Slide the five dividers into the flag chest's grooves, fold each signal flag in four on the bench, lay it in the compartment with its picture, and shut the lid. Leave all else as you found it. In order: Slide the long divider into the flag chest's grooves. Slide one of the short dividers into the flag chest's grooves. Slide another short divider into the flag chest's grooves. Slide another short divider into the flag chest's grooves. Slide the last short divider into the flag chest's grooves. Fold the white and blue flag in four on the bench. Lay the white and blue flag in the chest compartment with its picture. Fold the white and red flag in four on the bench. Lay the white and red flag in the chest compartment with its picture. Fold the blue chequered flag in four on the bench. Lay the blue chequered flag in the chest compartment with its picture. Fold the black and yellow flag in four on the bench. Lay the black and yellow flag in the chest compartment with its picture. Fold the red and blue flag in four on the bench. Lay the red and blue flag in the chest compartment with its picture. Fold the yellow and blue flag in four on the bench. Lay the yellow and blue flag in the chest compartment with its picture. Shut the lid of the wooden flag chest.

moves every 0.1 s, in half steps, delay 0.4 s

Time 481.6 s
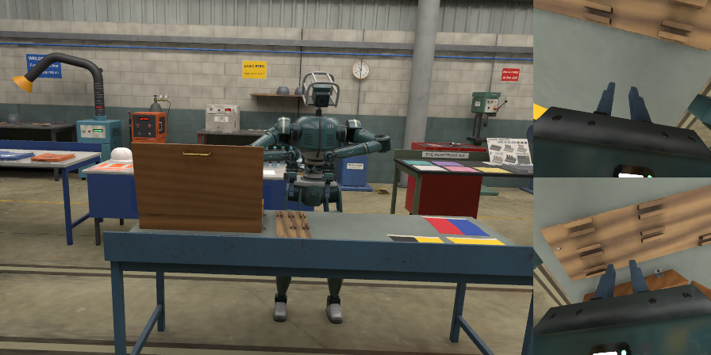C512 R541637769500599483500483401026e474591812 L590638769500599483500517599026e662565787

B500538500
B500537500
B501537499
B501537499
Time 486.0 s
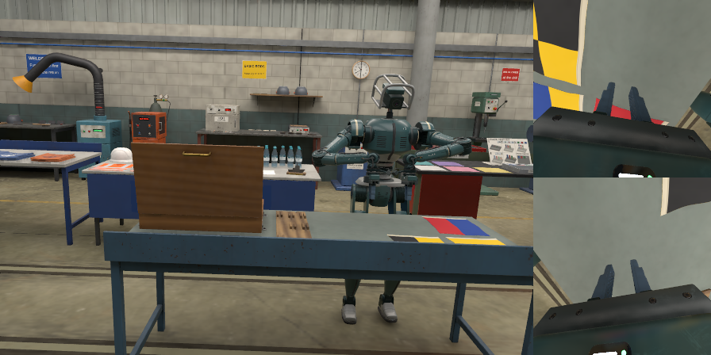C512 R646638768500598482499482402035e579591812 L695639768500598482501518598031e766565787

R528526429488502501500 L527524426488502501500
R528526429489502499500 L527526426489502499500
R527526431489502499500 L524524427489502499500e496510500
R528526429489502499500 L525524426488500501500e496508500
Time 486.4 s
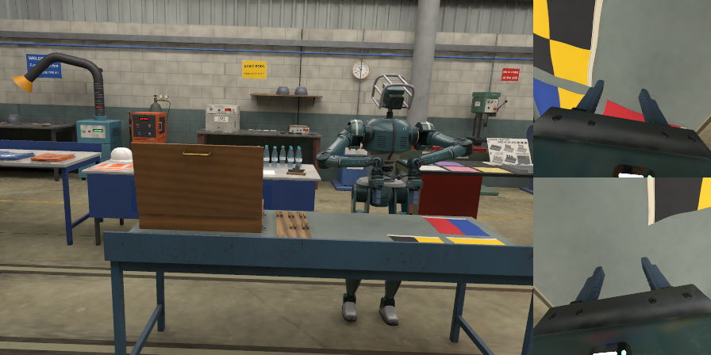C512 R651643755499597476498476403070e587594807 L700643754499597476502524597070e769567788

R528524429488502501500 L525524426490500502500
R528524429488502501500 L525524426490502502500
R528528429489500499500 L524524427488502501500
R527532431489500499500 L525530430488502501500
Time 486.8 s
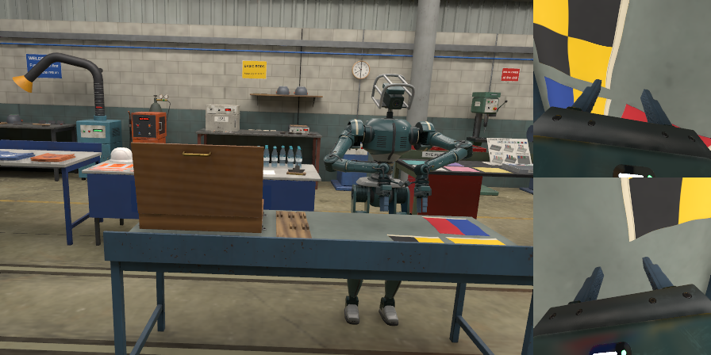C512 R656648742499595470497470405070e594596802 L705648740499595470503530595070e769570788

R524536432489502499500 L523534431490502502500
R522540437491502500500 L520540436491500500500
R514546458493500501500 L510546456
R506548478496500500500 L502548477
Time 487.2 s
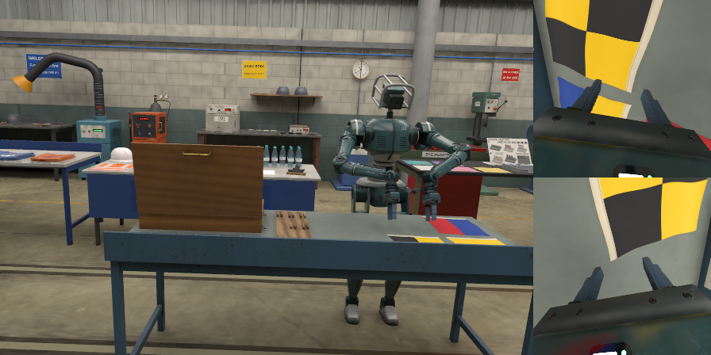C512 R663654727499593463496463407070e606597797 L711654724498593463504537593070e767573788

R501542489 L499540488
R499528493 L498528495
R501514498 L499514497
R500506500 L500506500
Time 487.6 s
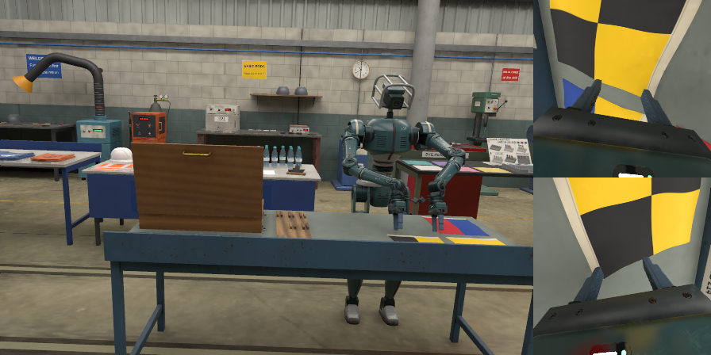C512 R667663716498591458496458409070e619599795 L715663713498591458505542591070e761580788

hold
hold
hold
L501500498
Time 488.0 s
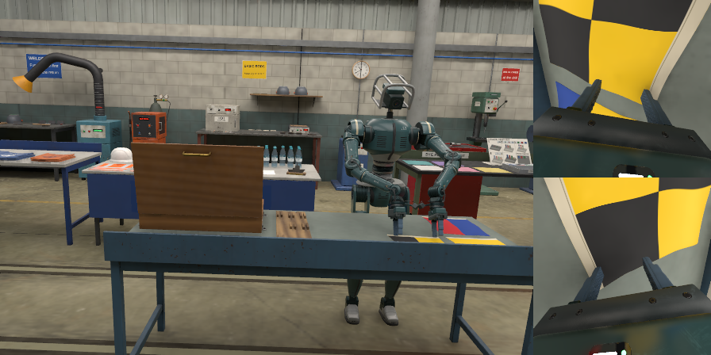C512 R667668714498591458495458409070e623600795 L715669712498591458504542591070e756585789

R499502497 L501502498
R499504497
L500502500
L499504497
hold
R500506500 L498504499
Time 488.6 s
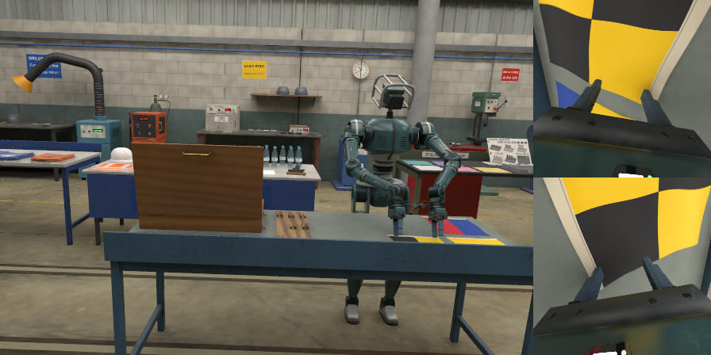C512 R667668714498591458495458410070e623600795 L715669712498591458504542591070e756585789

hold
hold
hold
L501502498
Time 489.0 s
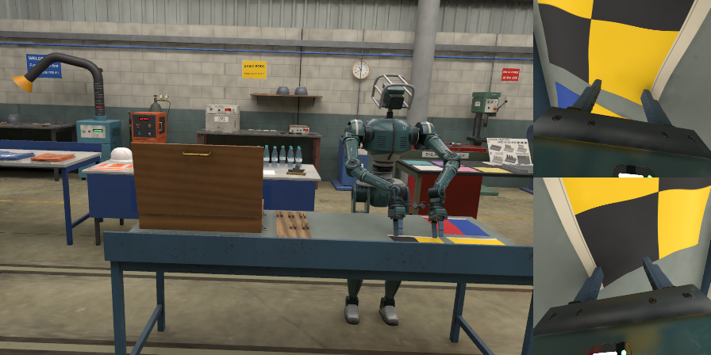C512 R667668714498591458495458409070e623600795 L715670711498591458504542591070e755586789

hold
hold
L499504497
hold
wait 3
